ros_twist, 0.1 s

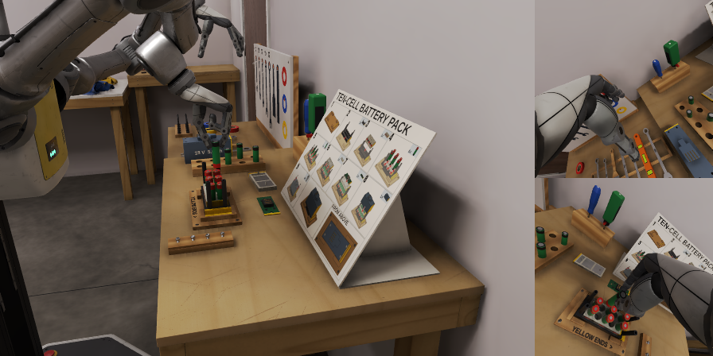R 493 -54 160, 0 1 -100, 100 0 0, 5, tips 16 36 134, 17 64 135, 7 49 68, -11 47 61. L 559 368 326, 0 0 -100, -100 0 0, 104, tips 9 10 133, 25 -112 135, 6 -113 135, -11 -113 131. Base. Camera 419 -1038 448, 18 91 -36, 98 -21 -2

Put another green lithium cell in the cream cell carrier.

right_twist: {linear: {x: 0.001, y: -0.002, z: -0.136}, angular: {x: 0.00, y: 0.00, z: 0.00}}
right_gripper: {position: 0.000}
right_thumb: {thumb_x: 0.000, thumb_y: 0.000, thumb_z: 0.000}
right_index: {index_x: 0.000, index_y: 0.000, index_z: 0.000}
right_middle: {middle_x: 0.000, middle_y: 0.000, middle_z: 0.000}
right_ring: {ring_x: 0.000, ring_y: 0.000, ring_z: 0.000}
left_twist: {linear: {x: 0.000, y: 0.000, z: 0.000}, angular: {x: 0.00, y: 0.00, z: 0.00}}
left_gripper: {position: 0.104}
left_thumb: {thumb_x: 0.000, thumb_y: 0.000, thumb_z: 0.000}
left_index: {index_x: 0.000, index_y: 0.000, index_z: 0.000}
left_middle: {middle_x: 0.000, middle_y: 0.000, middle_z: 0.000}
left_ring: {ring_x: 0.000, ring_y: 0.000, ring_z: 0.000}
cmd_vel: {linear: {x: 0.000, y: 0.000}, angular: {z: 0.00}}
